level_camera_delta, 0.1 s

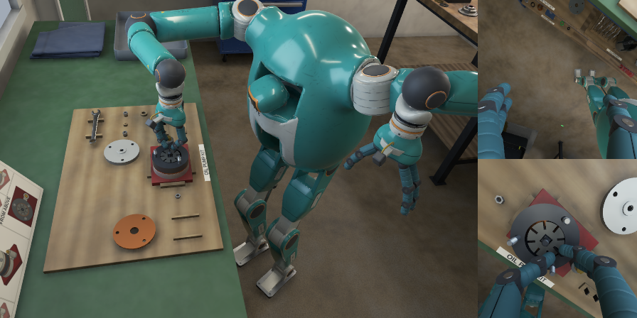R -143 731 802, -5 100 1, -83 -5 56, 15, tips 0 -12 145, 12 10 146, -12 31 146. L 331 557 521, -1 100 -1, -65 0 76, 126, tips 0 75 145, 12 -74 147, -12 -74 147. Base. Camera 822, 5 69 72, 100 -7 0

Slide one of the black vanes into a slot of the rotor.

R500500500500500500505t500496500i500503501m500500500 L500500500 B500500500
